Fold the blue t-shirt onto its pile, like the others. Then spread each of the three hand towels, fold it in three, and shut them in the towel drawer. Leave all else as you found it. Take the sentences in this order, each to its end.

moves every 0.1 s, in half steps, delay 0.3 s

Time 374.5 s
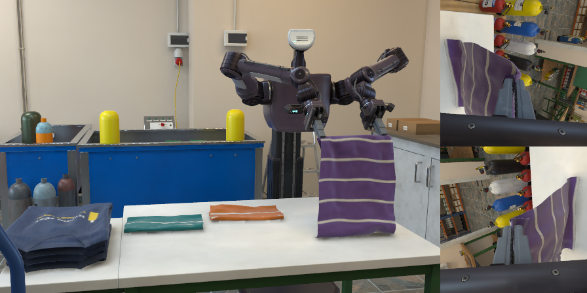C509 R585561646511563423492577563003e511496727 L641560654510563423508423437003e686490755

R490542560508500502500 L492540560508500500500
R490544560510502500500 L492544558510500500500
R492544556510502500500 L492546556510500500500
R492546554510500502500 L492546554510500500500
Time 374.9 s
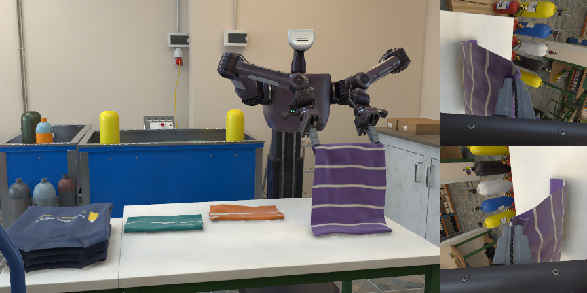C509 R583570659510568427490573567003e508497727 L639569666510568427509426433003e688490756

R492548554510500502500 L494546554510500500500e500510494
R492548554510500502500 L494548554510500500500e500510494
R492548554510500502500e504512494 L492548554510500502500e500514492
R492548552510500502500e506512492 L494548554510500502500e498516490
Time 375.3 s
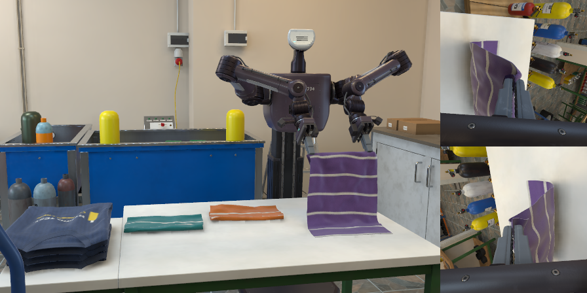C509 R582581670509573433490568573003e507500727 L637580678509573432510432428003e689493755

R492548552508500502500e506518490 L494550554510500500500
R492550552508500500500e508520490 L492550554510500500500
R492550552510500500500 L492548552510500500500
R492550552514500503500 L492550554512500500500
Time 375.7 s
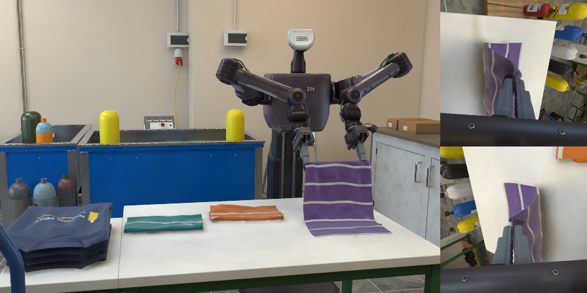C509 R580592682508578438489563577003e508503725 L636591689508578438510437423003e689496754

R492550554516500503500 L492550554516500503500
R492550554518500503500 L494552554518500503500
R492550552518500503500 L494552552518500503500
R492552552518500503500e510520492 L492552554518500503500e493522486
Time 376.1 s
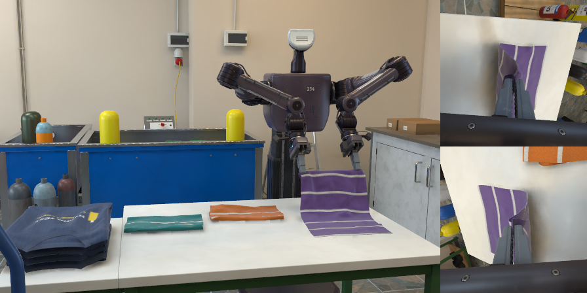C509 R579603693508584446489555583003e509508723 L634602701507584445511445417003e689500751

R492550552518500503500 L492550554520500503500e494524488
R492548554520500503500 L494550554520500503500e506546490
R492548556520500505500 L494550554518500503500e512552492
R492546554518500505500 L494548556520500503500
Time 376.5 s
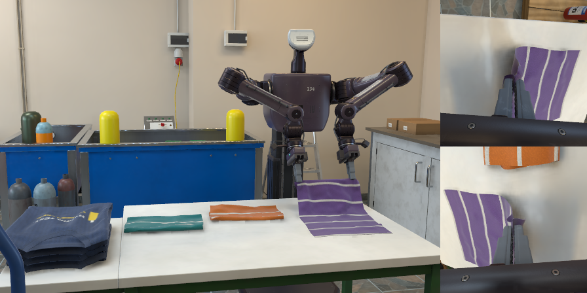C509 R577615704506590457488543589003e511513722 L633614712506590458512457410003e688506748

R492546556520500503500 L492546558520500503500
R492544558520500503500 L492546560520500503500
R490540554518500503500 L492542558518500503500
R492528542514500503500 L494530544514500501500
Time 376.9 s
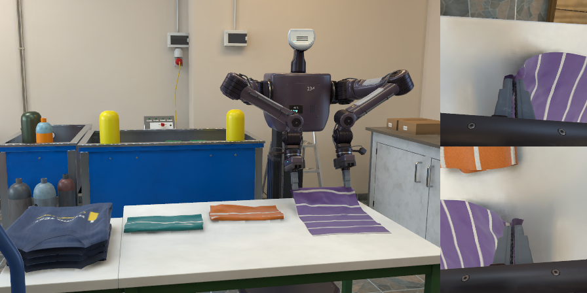C509 R576625715504596472487529595003e512519720 L631625724504596472513471405003e689515746

R495516528510500500500 L497520528510500500500
R498508514 L499508514
hold
L500498502
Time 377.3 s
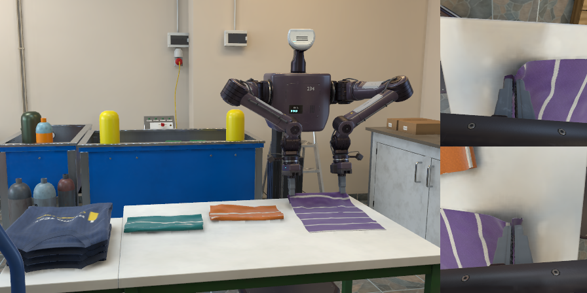C509 R574632724503598482486518597003e513524720 L630632733503598482513482403003e688520745

hold
R500496502
R500492504504500502500 L500496504504500500500
R498490508508500502500 L500494506508500500500
R498496506512502502500 L502498504512500502500
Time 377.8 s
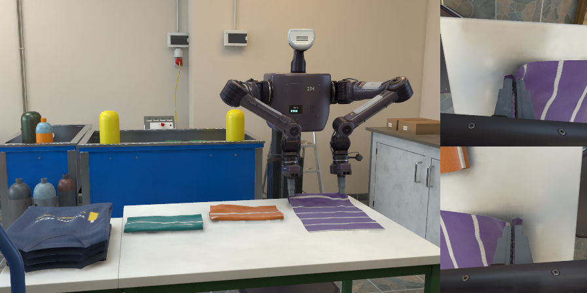C509 R574632725503598483486518597003e512524720 L630632733502598482513482402003e689520745

R500502504514500503500 L502504502514500503500
R500512500512500502500 L502510500512500500500
R500518496508500500500 L502516496510500500500
R500522494508500500500 L502518496508500500500
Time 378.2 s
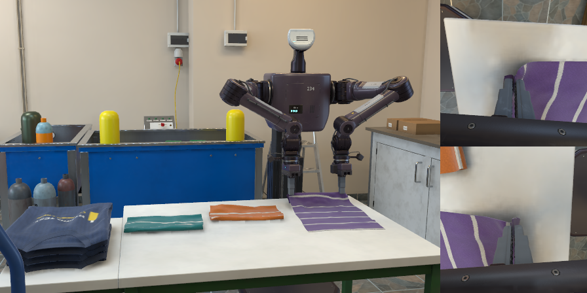C509 R574632726501600491486509599003e512523720 L630632734501600491513491401003e690520746

R502522494506500502500 L502518496506500500500
R502520494506500502500e514508495 L504518496504500500500e504524502
R502518494e510506494 L504518496504500500500e504528502
R502514496502500500500e506506496 L504514496504500500500
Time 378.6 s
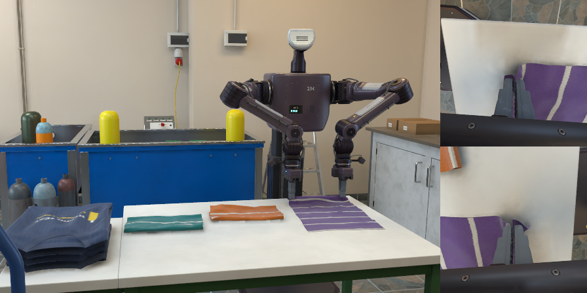C509 R575636724500600497486503599003e513526719 L630636733501600497513497401003e689523745

R500510498502500500506 L502508498502500500510
R498506500 L500504500500500500505
R498504504500500500513 L500504504500500500511
R498502508 L500504506
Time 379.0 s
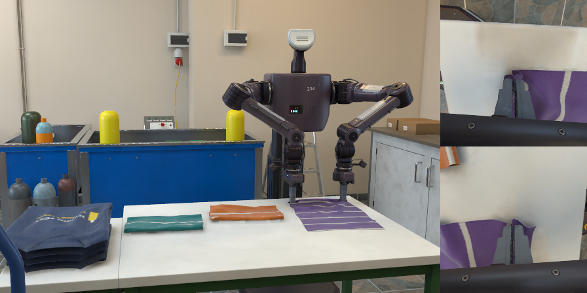C509 R575639723500600500486500599003e515527719 L631639732500600500513500401003e689526745

R498502512500500500519 L498500508500500500508
R498500512 L498500512
R497498514500500500507 L497500514500500500520
R499498514 L499500514
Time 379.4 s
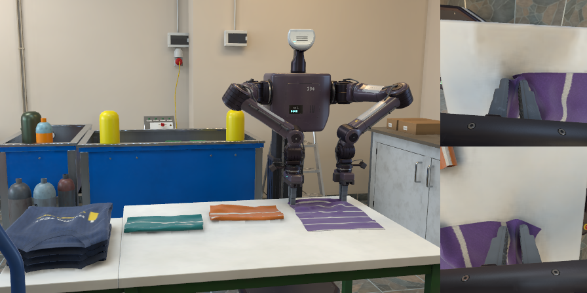C509 R575640724500600500486500599024e515528719 L631640732500600500513500401008e689527746

R500500512500500500505 L500500512500500500504
R500500512 L498500512
R498498512 L498500510
R498498510 L498500510
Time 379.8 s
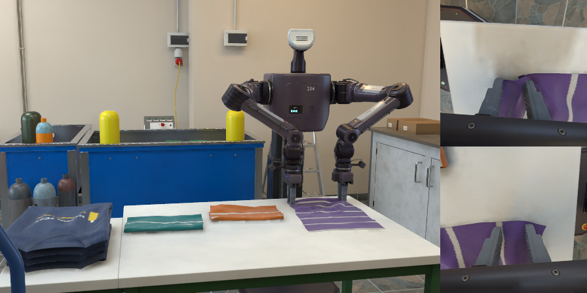C509 R575640726500600500486500599036e514528719 L631640735500600500513500401032e690527746

R500496508 L498498508
R500484504 L500484506
R500470500500500500503 L500470500500500500505
R500456492 L502456492
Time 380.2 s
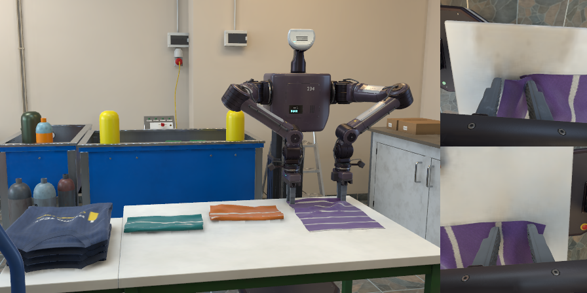C509 R574640728500600500486500599036e514528719 L630640736500600500513500401032e690527746

R501450484500500500504 L505450484500500500507
R501460464e494472504 L511462466
R502476450e502478502 L514478448500500500508e498480500
R502492444e508486498 L516492441
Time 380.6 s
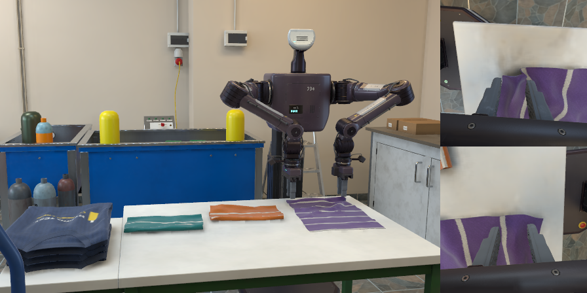C509 R574631726500600500486500599040e512523720 L631631735500600500513500401032e692522747

R504502444e512498496 L514500438
R506514448 L512512440
R506520454 L510520446
R503518466 L507518462
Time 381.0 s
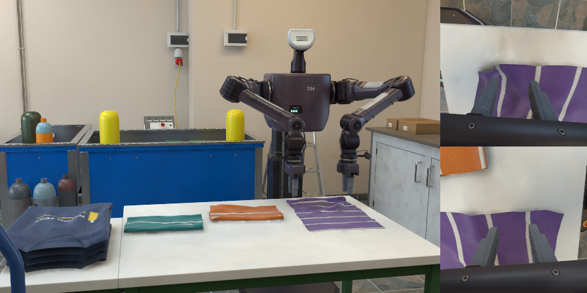C509 R575629714500600500486500599040e513520720 L634629722500600500513500401040e691519747

R503512482 L503514480
R500506494 L500506492
hold
L500498502
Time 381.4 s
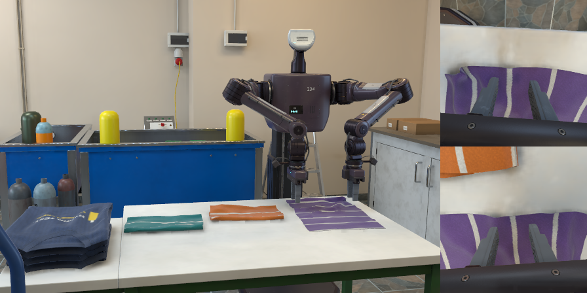C509 R576633706500600500486500599040e515523719 L636633713500600500513500401040e688522745

hold
hold
hold
R500498500
L498500500
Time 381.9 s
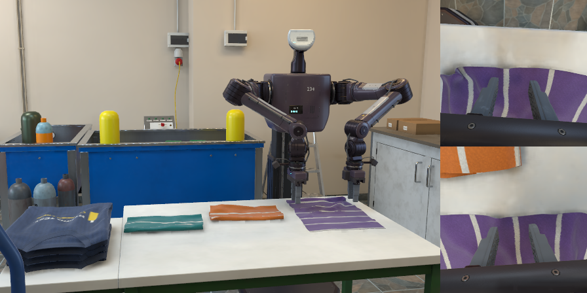C509 R576633706500600500486500599040e515523719 L636633712500600500513500401040e688522745

R500500500
hold
hold
hold
R506510508 L492512512
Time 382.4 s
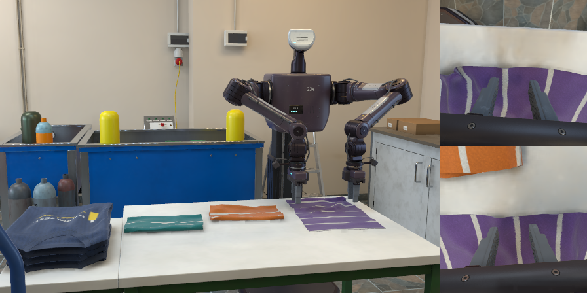C509 R576633706500600500486500599040e515523719 L635633712500600500513500401040e688522745

R509522514498500500500 L485522519498500500500
R508522510 L489522516
R504516504 L498514506
R500516502 L502516502
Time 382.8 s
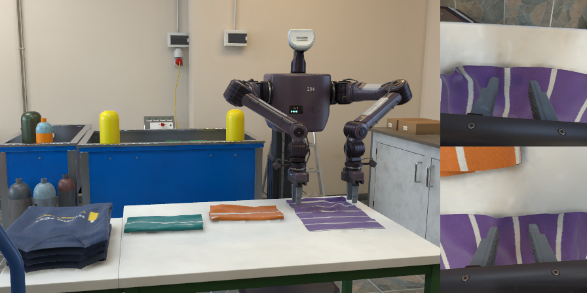C509 R577636707500600500486500599040e517525718 L634636714500600499513499401040e687524744

R498516502 L500518502
R500512502 L500514502
R500508502 L500508502
R500506502
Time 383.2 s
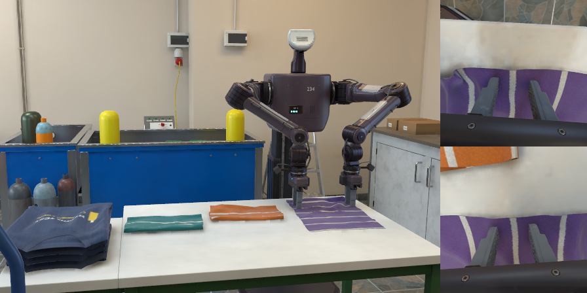C509 R577640707500600499486501599040e518527718 L634640715500600499513499401040e687527744

hold
R500506502500500500494 L500506502500500500494
hold
R500506500 L500506500
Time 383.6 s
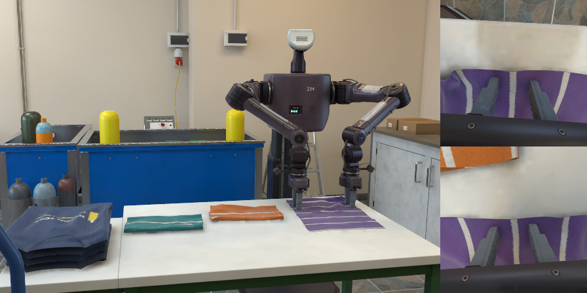C509 R577640707500600499486501599040e518528718 L633640715500600499513499401040e686527744

hold
hold
hold
R500506500498500500495 L502506500498500500495
R500506498 L502506498
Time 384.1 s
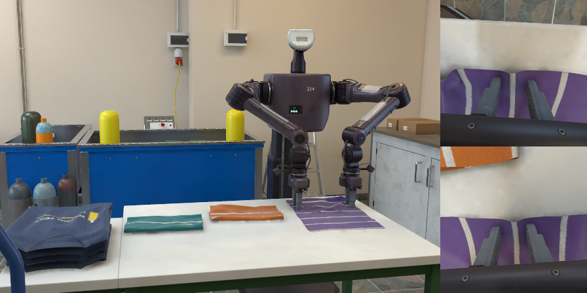C509 R577640707500600500486500599034e518528718 L633640714500600499513499401034e686527743

R500506496500500500495 L502506496500500500494
R500506494 L502506496
R500506494498500498494 L502506496498500500495
R500506494 L502506494
